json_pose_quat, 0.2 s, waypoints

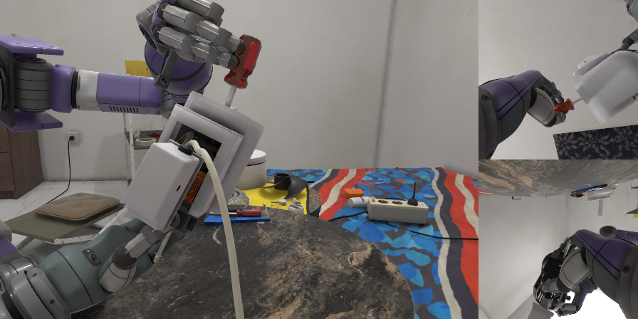R 701 108 238, 55 46 69, -41 87 -26, 75, tips 23 4 124, 21 95 125, 4 94 125, -13 93 122. L 729 165 398, 93 12 -34, -21 95 -23, 19, tips 13 -30 124, 23 -64 125, 7 -64 124, -10 -43 55. Camera 960 -124 375, -60 77 -23, 79 62 2
{"right": {"position": [0.701, 0.108, 0.238], "rotation": [0.908, -0.200, 0.337, 0.150], "gripper": 0.075, "thumb": [0.023, 0.004, 0.124], "index": [0.021, 0.095, 0.125], "middle": [0.004, 0.094, 0.125], "ring": [-0.013, 0.093, 0.122]}, "left": {"position": [0.729, 0.165, 0.398], "rotation": [0.572, -0.155, 0.805, -0.034], "gripper": 0.019, "thumb": [0.013, -0.030, 0.124], "index": [0.023, -0.064, 0.125], "middle": [0.007, -0.064, 0.124], "ring": [-0.010, -0.043, 0.055]}}

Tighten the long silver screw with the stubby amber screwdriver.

{"right": {"position": [0.702, 0.109, 0.243], "rotation": [0.909, -0.198, 0.335, 0.150], "gripper": 0.061, "thumb": [0.020, 0.062, 0.106], "index": [0.021, 0.057, 0.122], "middle": [0.004, 0.074, 0.123], "ring": [-0.012, 0.084, 0.122]}, "left": {"position": [0.728, 0.165, 0.396], "rotation": [0.587, -0.099, 0.797, -0.104], "gripper": 0.004, "thumb": [0.018, -0.045, 0.119], "index": [0.022, -0.055, 0.123], "middle": [0.006, -0.058, 0.122]}}
